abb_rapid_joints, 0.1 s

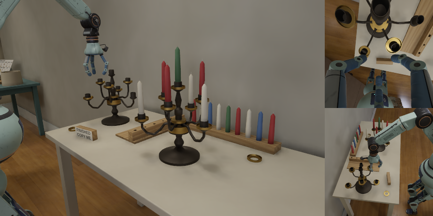R joints -14 29 93 -2 53 120, 514 122 1021, 0 -1 -100, -26 -97 1, 65, tips 0 -40 147, 35 20 147, -35 20 147. Torso joints 313. Base. Camera -122 -1055 1172, 66 70 -26, 72 -69 -3
MoveAbsJ [-13.5,29.4,93.0,-2.0,53.2,119.8], vmax, fine, tool0;
g_MoveTo 64.6;
Set_thumb [0.0,-39.9,146.6];
Set_index [35.0,20.1,146.7];
Set_middle [-35.0,20.4,146.5];
Set_torso [313.3];
Set_base [0.0,0.0,0.0];

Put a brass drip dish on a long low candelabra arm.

MoveAbsJ [-13.4,29.4,93.0,-1.9,53.2,119.7], vmax, fine, tool0;
g_MoveTo 64.8;
Set_thumb [0.0,-39.8,146.6];
Set_index [35.9,20.2,146.7];
Set_middle [-35.3,20.3,146.5];
Set_base [10.6,-25.8,0.0];
